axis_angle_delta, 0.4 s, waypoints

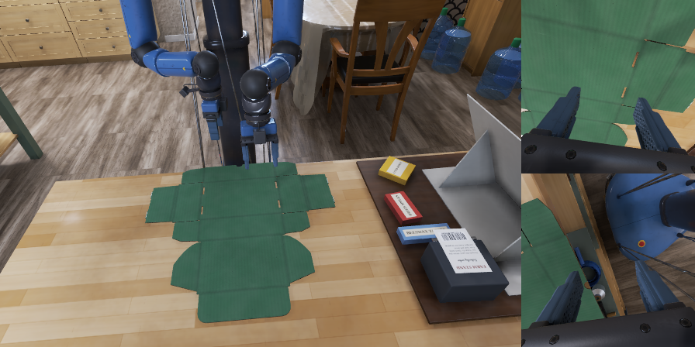R 252 -46 109, 0 0 -100, -99 13 0, 69. L 448 88 118, 21 1 -98, -2 100 0, 70. Base. Camera 1139 66 705, -74 2 -67, 7 100 -4

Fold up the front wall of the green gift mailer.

right position: -0.1 0.2 0.0; rotation: -0.30 -0.88 -0.36 0.2
left position: -0.1 0.1 0.0; rotation: -0.70 -0.71 0.00 0.1
base: 2.7 -5.3 -1.1
